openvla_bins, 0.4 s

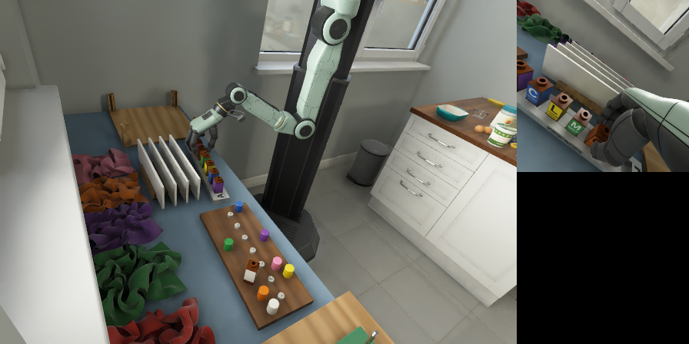R -229 -91 1163, -20 80 56, -87 13 -48, 35, tips 20 28 149, 31 83 150, 8 81 150, -13 50 68. Base. Camera 709, 17 -79 -58

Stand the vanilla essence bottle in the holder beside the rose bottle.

139 112 100 126 133 130 104 128 128 128 128 130 128 128 129 128 128 127 134 128 128 128
